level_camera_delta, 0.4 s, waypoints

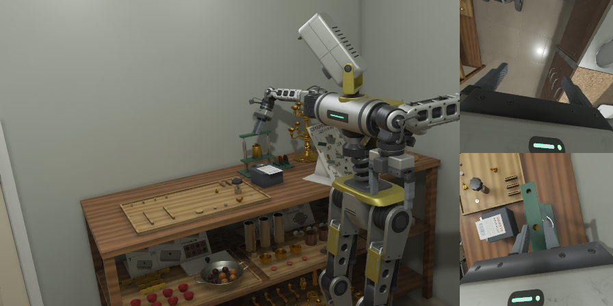R 88 555 2258, -45 87 -21, -42 0 91, 28. L 378 475 1097, 0 100 0, 42 0 -91, 110. Base. Camera 774, -2 28 96, 100 9 0

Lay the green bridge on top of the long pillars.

R501503499500500500489 L500500500 B500500500
